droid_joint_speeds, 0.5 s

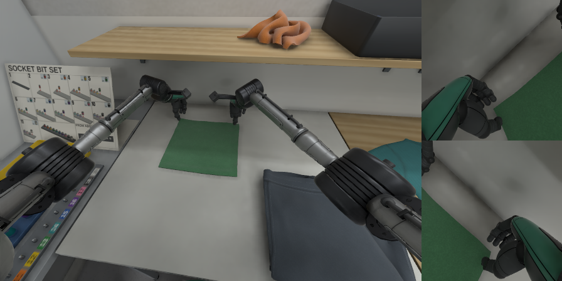R joints 71 1 -53 46 27 -57 30, 711 2 855, 6 1 -100, 98 16 6, 30, tips 15 25 124, 21 70 125, 4 70 125, -12 70 122, -27 72 109. L joints 65 27 -46 56 45 -56 9, 718 232 852, 5 -1 -100, -99 15 -5, 30, tips 15 -24 124, 21 -69 125, 4 -70 125, -13 -70 122, -27 -71 109. Torso joints 241. Base. Head 8 38. Camera 141 12 1295, 70 11 -71, 14 -99 -2

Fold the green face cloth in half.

[-0.02, 0.03, 0.00, 0.08, -0.01, -0.03, 0.03, 0.69, 0.000, 0.000, 0.000, 0.000, 0.000, 0.000, 0.000, 0.000, 0.000, 0.000, 0.000, 0.000, 0.000, 0.000, 0.000, -0.02, 0.03, 0.00, 0.07, -0.01, -0.02, 0.03, 0.68, 0.000, 0.000, 0.000, 0.000, 0.000, 0.000, 0.000, 0.000, 0.000, 0.000, 0.000, 0.000, 0.000, 0.000, 0.000, 0.000, 0.027, 0.000, 0.006, 0.00, 0.00]
